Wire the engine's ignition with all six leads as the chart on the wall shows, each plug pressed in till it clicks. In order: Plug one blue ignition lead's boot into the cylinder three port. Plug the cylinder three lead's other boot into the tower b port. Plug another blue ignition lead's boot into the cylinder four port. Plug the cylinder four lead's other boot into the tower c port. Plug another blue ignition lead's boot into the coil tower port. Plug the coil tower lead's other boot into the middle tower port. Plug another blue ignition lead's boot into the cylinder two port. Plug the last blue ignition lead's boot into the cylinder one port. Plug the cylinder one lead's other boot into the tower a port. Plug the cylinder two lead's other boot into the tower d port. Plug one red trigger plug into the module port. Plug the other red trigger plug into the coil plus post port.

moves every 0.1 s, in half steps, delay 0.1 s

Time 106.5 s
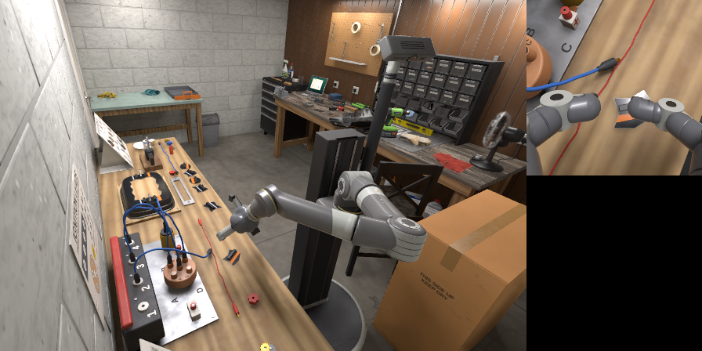C529 R480678459449580531561508578024t500476658i530624657m500522660r470625657e605624398

R495488606498508486500e422442519
R488492603496508486500e415446524
R481496596496510488500e409454531
R474498587498510488500e410466533
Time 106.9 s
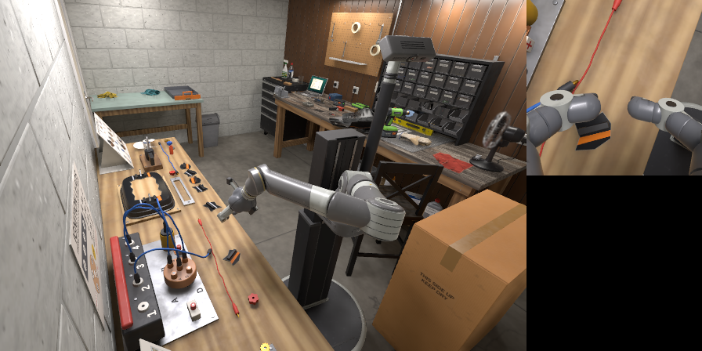C529 R479677479459585532566504575024t500476658i530625657m500522660r470625657e592614402

R469500569499508490500
R471502553499506492500
R484502529
hold
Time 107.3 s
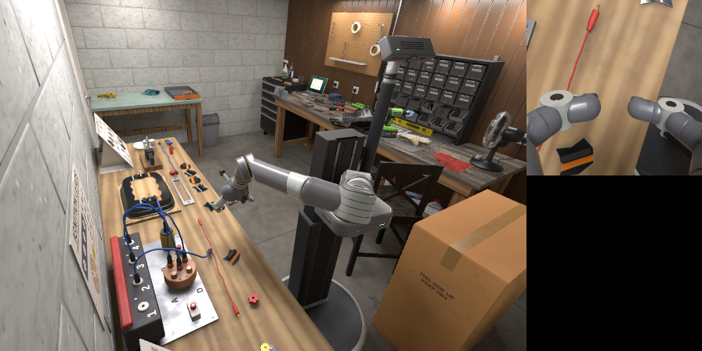C529 R472677494467589532570500571024t500476658i530624657m500522660r470625657e572608410

hold
hold
hold
B496500500
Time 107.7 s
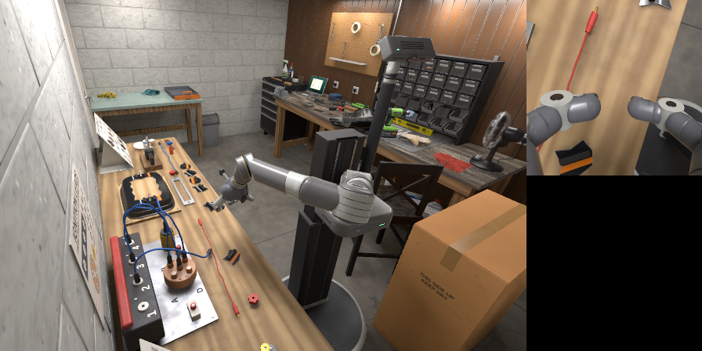C529 R473677494467588533570500571024t500476658i530624657m500522660r470625657e573608409

B490500500
B483500500
B476500500
B470500500
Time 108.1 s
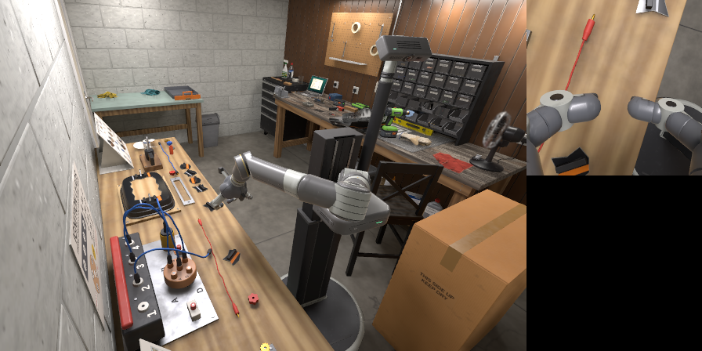C529 R471677498466588533570500571024t500476658i530624657m500522660r470625657e571609413

B464500499
B457500499
B451500499
B447500500
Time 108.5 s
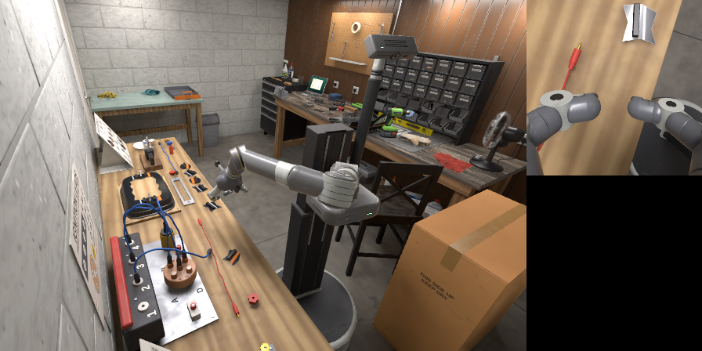C529 R464677514466588533570500571024t500476658i530624657m500522660r470625657e565609427

B442500500
B438500500
B435500499
B433500499
